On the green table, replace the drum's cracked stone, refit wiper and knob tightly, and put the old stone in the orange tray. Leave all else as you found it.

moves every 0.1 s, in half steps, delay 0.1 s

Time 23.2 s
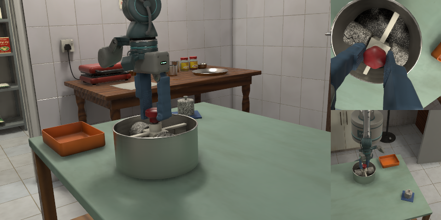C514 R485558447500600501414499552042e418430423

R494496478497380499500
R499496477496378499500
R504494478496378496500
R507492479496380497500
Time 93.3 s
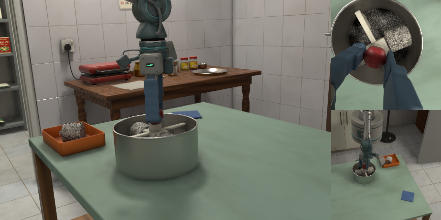C514 R491559449498600499532501595042e421435424

R514498487501620496500
R511498484501620497500
R509498480500620497500
R504498479499620497500
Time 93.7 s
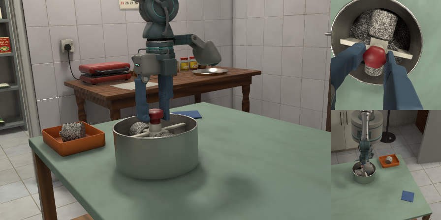C514 R495559446498600500594502534042e422437422

R499498478499620497500
R494498479500620498500
R490498481500622498500
R486498484499622498500
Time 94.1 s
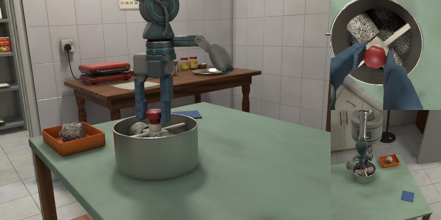C514 R494559442499600501585502447042e422435420

R484498486497612499500
R490498493497570500500
hold
hold
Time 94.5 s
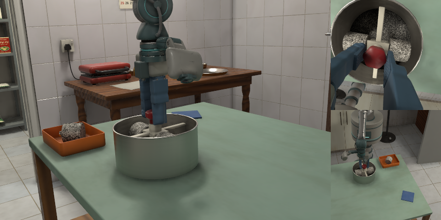C514 R492559440499600501545501411042e421433419

R500498500498500499500
hold
R500498500498500499515
hold
hold
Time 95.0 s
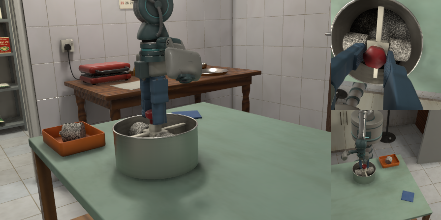C514 R492559440499600501545501411056e421433419

hold
R497498501500490500500
R508496502500452500500
R519496503500412500500
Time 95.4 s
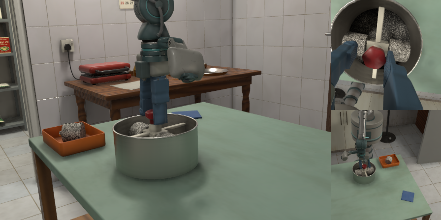C514 R493559440499600500558501418057e422434419

R519498511498390499500
R512498519499386499500
R506496525502386499500
R502496525502388499500
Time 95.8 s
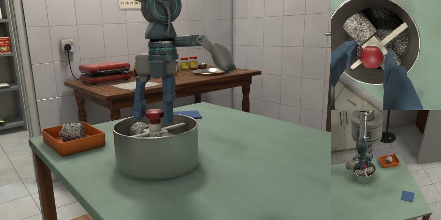C514 R496559444499600500599501488057e423437421

R495496525500388500500
R490498525500388500500
R485498523501388498500
R481496517501388498500
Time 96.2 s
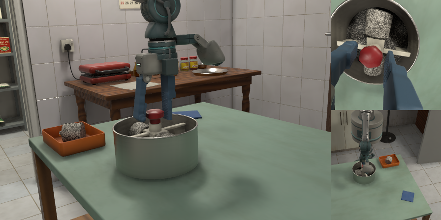C514 R495559449500600499576501565057e422437424

R475496513500388500500
R473496510501388502500
R470498503501388502500
R473498498500388500500
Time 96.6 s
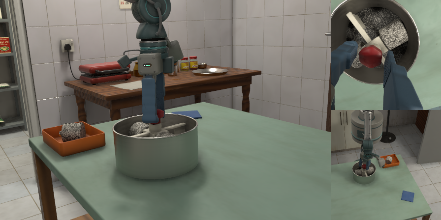C514 R490559452500600500502500600057e419434426

R474498492498388500500
R474498487498388502500
R476496481499388502500
R480496476499388502500
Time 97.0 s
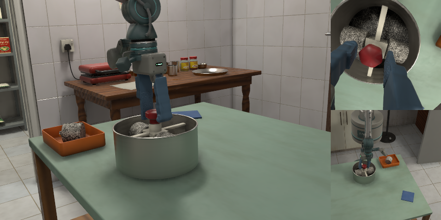C514 R485559449501600500427501568057e417430425

R487498474499388501500
R492498475498386501500
R495496472500386500500
R501496472500388500500
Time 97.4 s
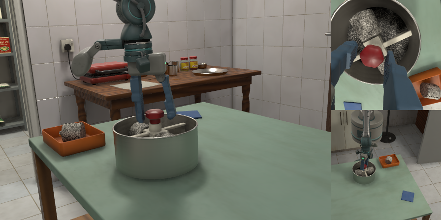C514 R483559444501600501401501490057e417428422

R507498473498388500500
R512500476497388501500
R518498485497388501500
R522496493499396499468
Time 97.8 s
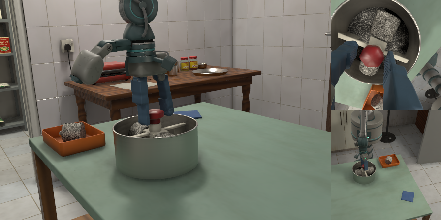C514 R486559440500600501441500419057e419429419

R513496498499434498500
R504498498499476498500
hold
hold
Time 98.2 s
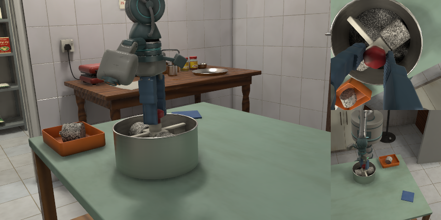C514 R488559439500600500467500405042e419430419

hold
R491498505502550499500
R484498510502598499500
R483498515502618499500
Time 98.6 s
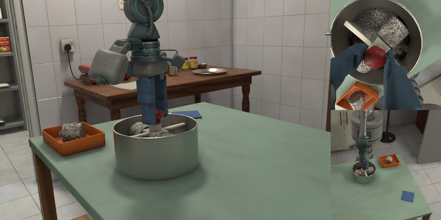C514 R486559440500600499436500423042e418430420

R487498519503618500500
R491498521504618498500
R496498522504618497500
R501498523505618497500
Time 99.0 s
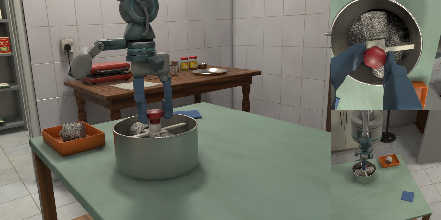C514 R484559444500600498400500501042e418430422

R506498522504618498500
R510498518503618497500
R514498515503618496500
R517498512502618496500
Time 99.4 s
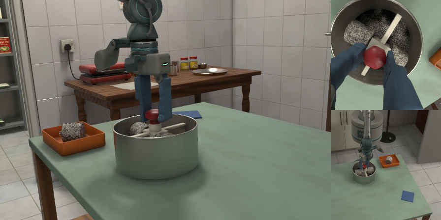C514 R486559449499600499437500578042e419432424

R519498508501618496500
R521498503500618496500
R521498499501618496500
R520498494500618496500
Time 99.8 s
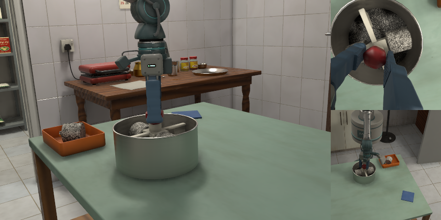C514 R491559450499600500521500598042e421435424

R518498490500618498500
R515498484499618498500
R511498481499618498500
R507498480497618500500
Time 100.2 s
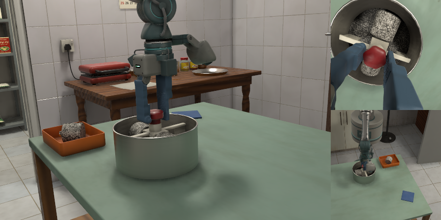C514 R494559447500600501589500546042e422436423

R502498479499616502500
R499498481499606502500
R495498484500592502500
R494498487498578502500
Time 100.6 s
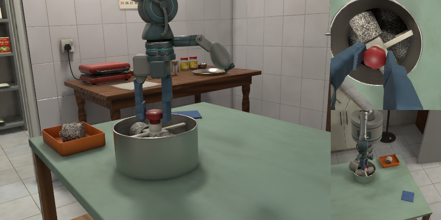C514 R495559443500600501595500470042e422436421

R493498490499566503500
R494498492501552502500
R494496494501542502500
R495496496501526502500
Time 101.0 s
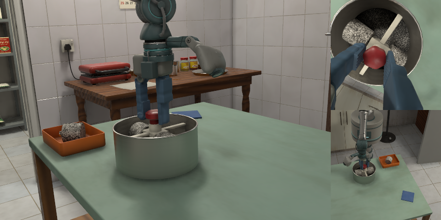C514 R494559441500600500577500436042e422435420

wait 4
R497494500
R497492500
hold
hold
R497492500501504501518
hold
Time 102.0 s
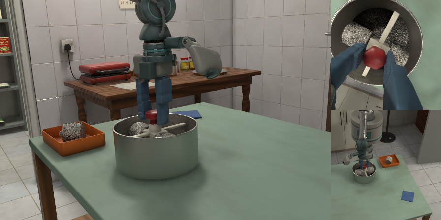C514 R494559441500600499574500433042e422434420

hold
hold
R496496501
hold
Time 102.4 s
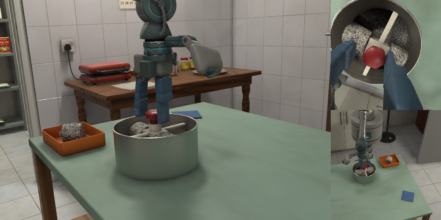C514 R494558441500600500573500432060e422434420

R499490499500500500506
R502474496
R502450493
R500426494
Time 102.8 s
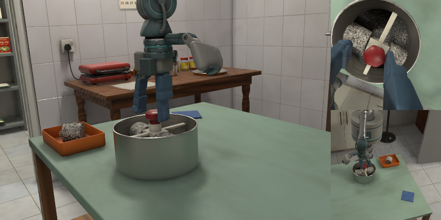C514 R494555441500600500573500432066e420432419

R500408497
R499398499
R497408497
R499430499
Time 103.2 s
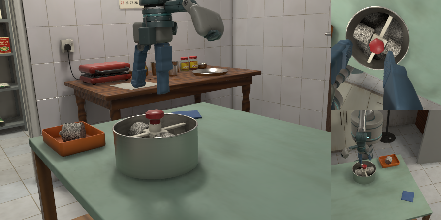C514 R494536440500600500573500432066e414422417

R499458499
hold
hold
hold
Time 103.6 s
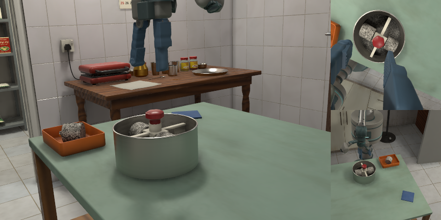C514 R494528440500600500573500432066e413421416

hold
hold
R497500500
hold
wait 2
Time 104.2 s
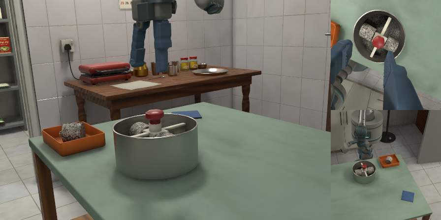C514 R494529440499600500573500432066e413421417

hold
hold
hold
hold
